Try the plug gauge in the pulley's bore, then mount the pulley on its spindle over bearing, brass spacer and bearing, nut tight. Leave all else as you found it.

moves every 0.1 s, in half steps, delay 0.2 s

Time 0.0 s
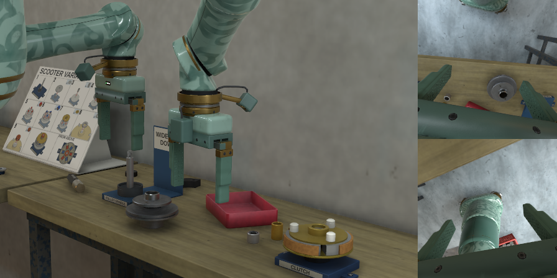C512 R496578512499600500561500421110e506484451 L459570565500600500440500580110e391519541

hold
L500498500e494500521
L503498500e485498552
Le481492574
L500498500e482486582
L500498500498500499500e487478586
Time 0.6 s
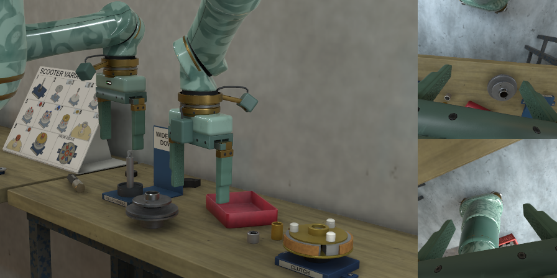C512 R496578512499600500561500421110e506484451 L459570565500600500440500580110e389518550

R498498499 L501498498e493470585
L501498498e499464583
L501498498e506458578
L501498498498502499500e511452571
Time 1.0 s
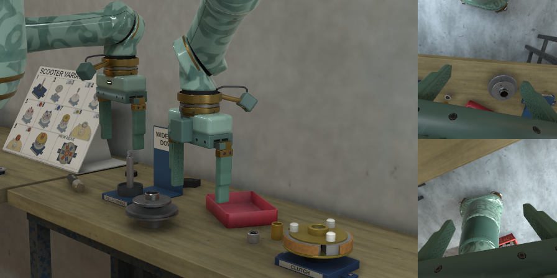C512 R496578512499600500561500421110e506484451 L459570565500600500440500580110e387512568

L501498498e514448567
Le521446561
L500498497e526442555
Le529440548
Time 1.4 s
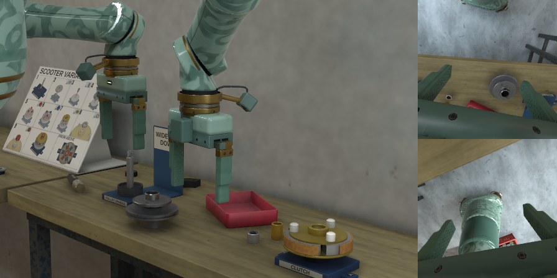C512 R496578512499600500561500421110e506484451 L459570565500600500440500580110e390502582

L501498498e532440540
L501498498e536438532
L500498497e539438525
Le541436519
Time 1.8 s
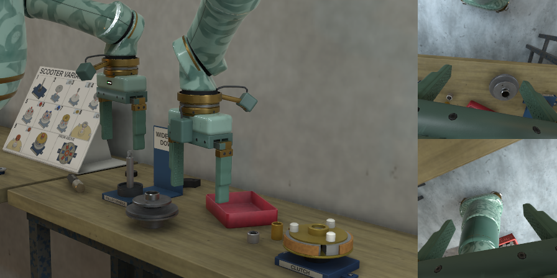C512 R496578512499600500561500421110e506484451 L459570565500600500440500580110e395492589

Le536448512
hold
L498500499
hold
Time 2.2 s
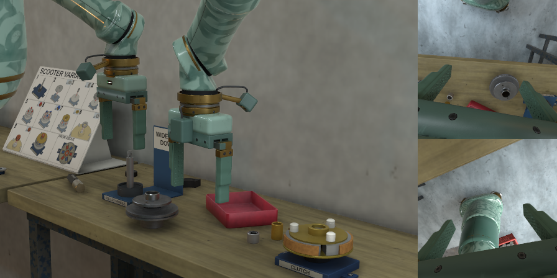C512 R496578512499600500561500421110e506484451 L459570565500600500440500580110e404479594

hold
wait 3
L498498499
Re504504498 Le502500504
hold
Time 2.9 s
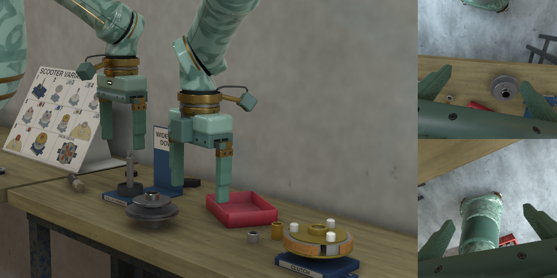C512 R496578512499600500561500421110e506484451 L459570565500600500440500580110e403479594

Re505506496 Le501504506
Re508506496 Le501506506
R498498499e508508496 Le500510507
Re508508496 Le500508507
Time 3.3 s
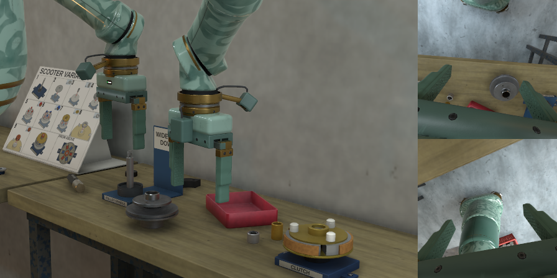C512 R496578512499600500561500421110e507485450 L459570565500600500440500580110e404479595

Re508510496 L500498500e500508507
Re508512496 L500498500e500510507
Re508512496 Le500510507
Re509512495 Le498512509
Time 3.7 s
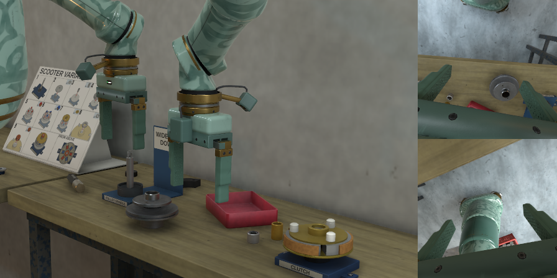C512 R496577512499600500561500421110e509487449 L459569565500600500440500580110e403481597

Re509514495 Le498512509
Re511514496 L497498500e498514509
R500498500e511514496 Le500514510
Re511516496 Le500514510
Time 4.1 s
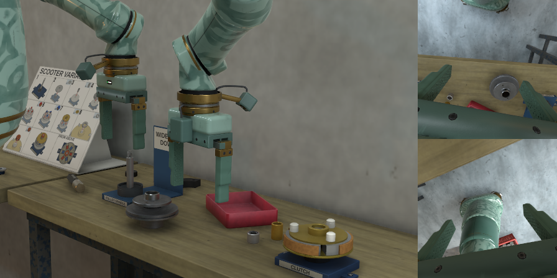C512 R496577512499600500561500421110e510489448 L459569565500600500440500580110e403483598

Re509516495 Le501514508
R499498502e509516495 L500498500500502500500e501514508
Re511518496 Le501516508
Re511518496 L498500499e500518510
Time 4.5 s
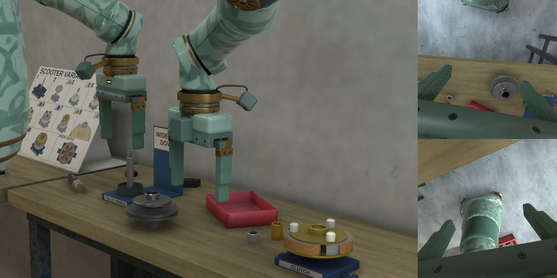C512 R496577512499600500561500421110e513493447 L459569565500600500440500580110e403486601

Re511518496 Le501516508
Re509518495 Le501516508
Re509518495 Le501516508
Re509520495 Le501516508
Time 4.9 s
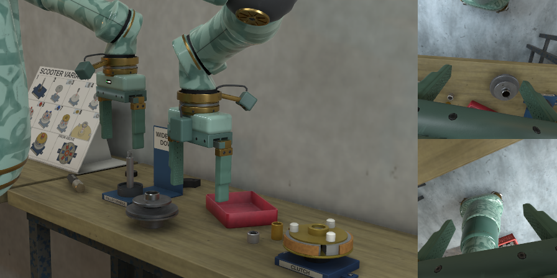C512 R496577512499600500561500421110e515498446 L459569565500600500440500580110e402491603

Re508520496 L497500500502500501500e501516508
Re510518497 Le501516506
Re510518497 Le500516507
Re510520497 Le500516507
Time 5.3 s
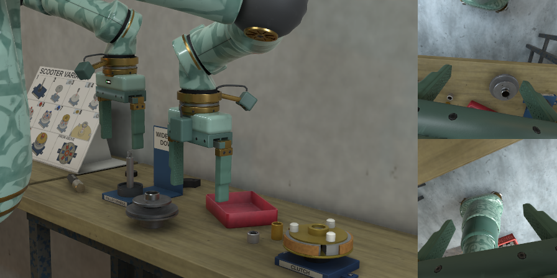C512 R496577512499600500561500421110e517502445 L459569565500600500440500580110e402494605

Re508520496 Le500514507
Re507518498 Le501514506
R497498500e507516498 Le501512506
Re508518499 Le501512506
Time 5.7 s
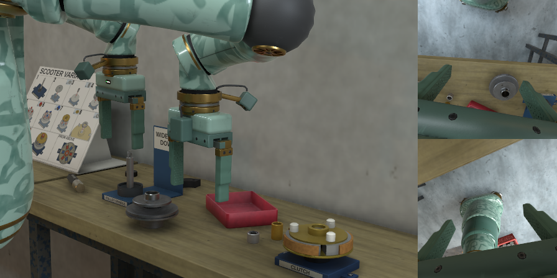C512 R496577512499600500561500421110e519505445 L459569565500600500440500580110e402497606

Re508520499 L498500499e501514506
Re508520499 Le501516506
Re508520499 Le501516506
Re508520499 Le501516506
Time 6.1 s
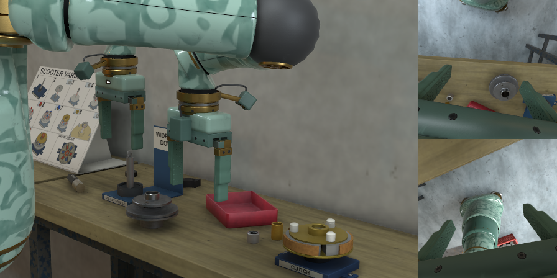C512 R496577512499600499561500421110e521510444 L459569565500600500440500580110e402500607

R498500499e508520499 L497500500e501514506
Re507522500 Le501516506
Re507522500 Le502516504
Re507520500 Le502514504
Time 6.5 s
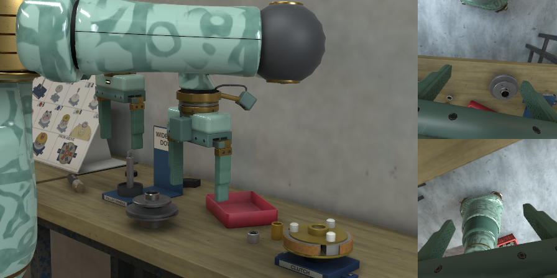C512 R496577512499600499561500421110e522514444 L459569565500600500440500580110e402503608

Re507520500 Le502514504
Re507518500 Le500512503
Re507516500 Le502514504
Re508518503 L498502499e502514501
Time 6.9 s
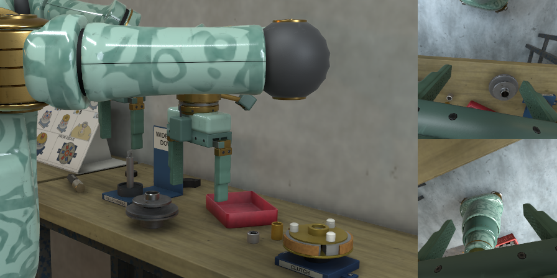C512 R496577512499600499561500421110e524519445 L459569565500600500440500580110e403507609

Re508522503 Le500514503
R498502499e508522503 Le500516503
Re508518503 Le502514504
Re506516502 Le502512501
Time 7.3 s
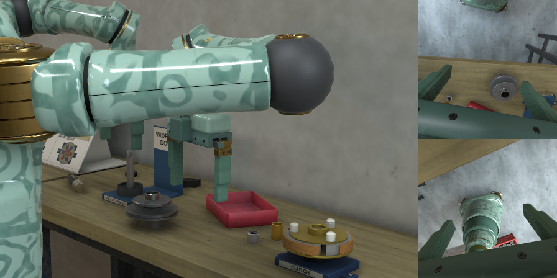C512 R496577512499600499561500421110e525522445 L459569565500600500440500580110e403509610

Re505514504 L498500499e502510501
Re505514504 Le502510501
Re503512502 Le500510500
Re503510502 Le502508501
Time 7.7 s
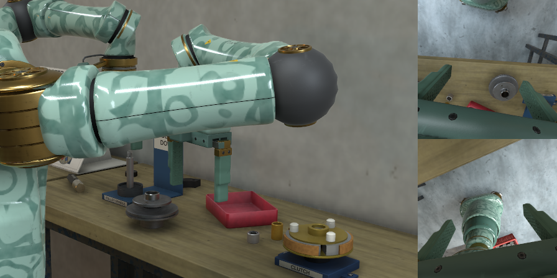C512 R496577512500600499561500421110e526526446 L459569565500600500440500580110e403512610

Re503510502 Le502506501
Re503508502 Le500506500
L499502502
L499502502
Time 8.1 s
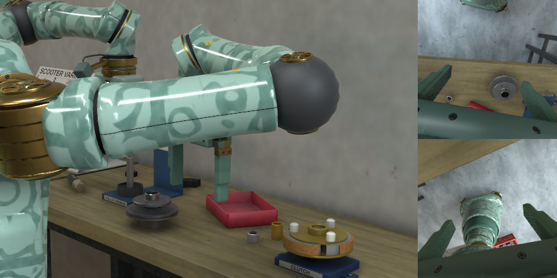C512 R496577512499600499561500421110e527528446 L459569565500600500440500580110e403513610

R499500502
Re502508501 Le503506500
hold
hold
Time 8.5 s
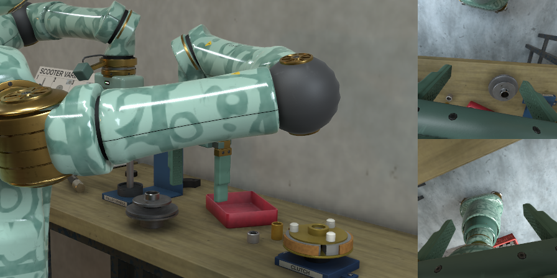C512 R496577512500600499561500421110e527529447 L459569565500600500440500580110e403514611

hold
hold
R498500499 B501502501
B503507502
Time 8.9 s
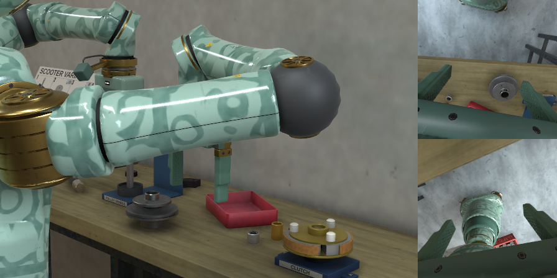C512 R496578512499600499561500421110e527529447 L459570565500600500440500580110e403515611

B507515505
B512524508
R496500505500500500500 B516532510
R499500504 B518539512
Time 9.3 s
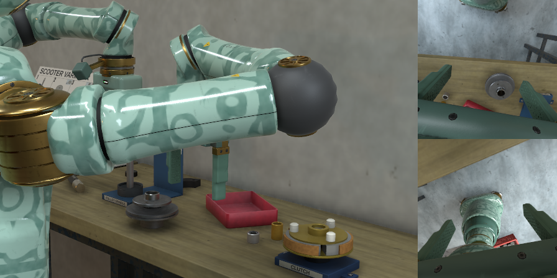C512 R495578517499600499562500421110e527529451 L457569570500600500439500579110e401515614

B520544514
B522547515
B523549516
B524550516
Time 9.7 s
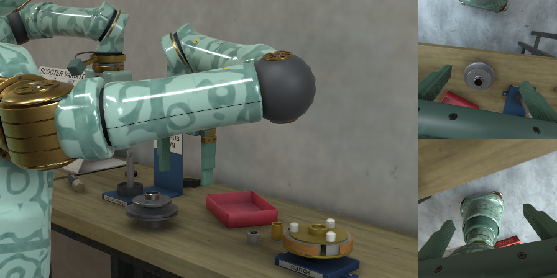C512 R488578544499600500565500424110e523529480 L448570595500600500436500577110e390515637

B523549515
B522546514
B520542514
B517536512
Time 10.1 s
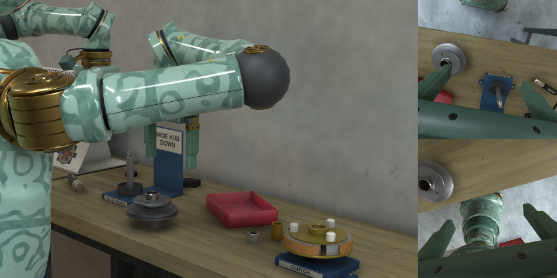C512 R481578568499600499568500427110e519529502 L439570617500600499433500574110e381515654

B514530510
B511522507
B507514504
hold
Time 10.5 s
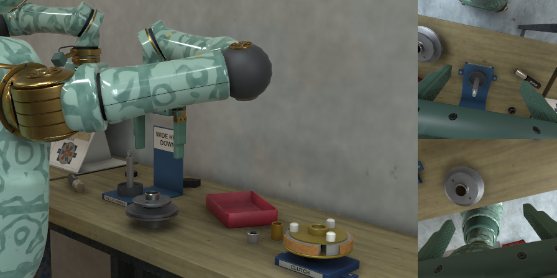C512 R475578587499600499571500429110e515529524 L431570635500600499430500571110e371515671

hold
R502498494 L500500497500502500460 B500500500
R516500489 L495508509502512497460
R534500486 L489518527505526494460
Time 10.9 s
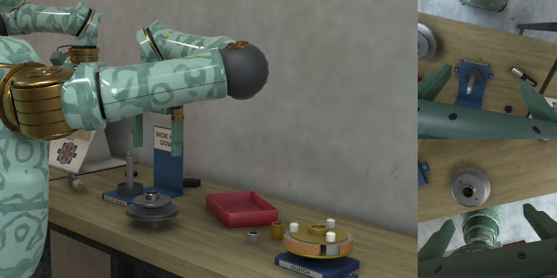C512 R474578589499600500571500430110e514529529 L430570637500600499430500572098e368515675

R562500469 L484530541507548490480
R585498455 L478540551508564486500
R593498451 L474546560506572482500
R585500455 L473548565506572479500
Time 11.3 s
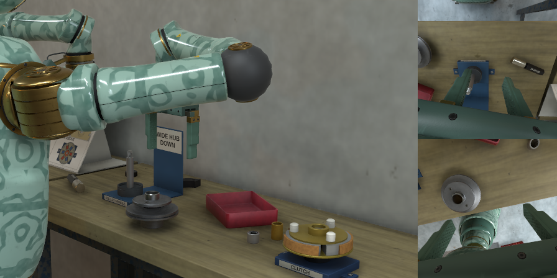C512 R484578584499600500571500430110e514530521 L428575644506600502451501587050e364521678

R564500466 L472550566504572478500
R543498477 L473550565501570478500
R521498489 L473548565499568479500
L474548563496568479500
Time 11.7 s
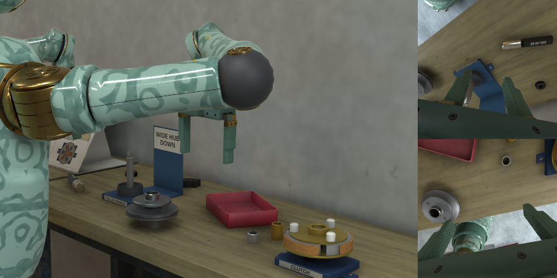C512 R501578576499600500571501430110e514530504 L421587659524597495510503599050e339544681

R500500500 L474548563491566478500
L476548565490564477500
L476548565487564477500
L474548563485562481500
